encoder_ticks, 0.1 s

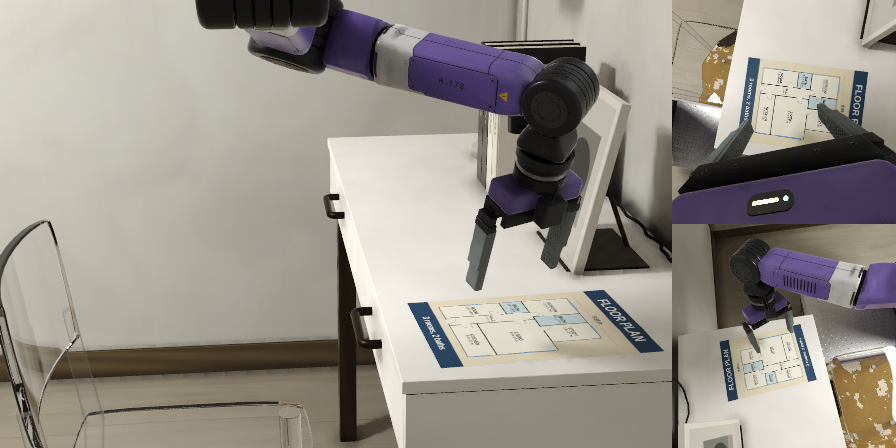R joints 91 -74 -71 117 -54 -97 33, 626 293 853, -9 34 -94, 92 40 5, 110. Torso joints 455. Camera 289 -1006 1373, 8 94 -33, 100 -8 -1
3089,1207,1236,3382,1437,946,2420,110,455

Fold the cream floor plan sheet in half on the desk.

3102,1224,1249,3339,1491,964,2539,110,454
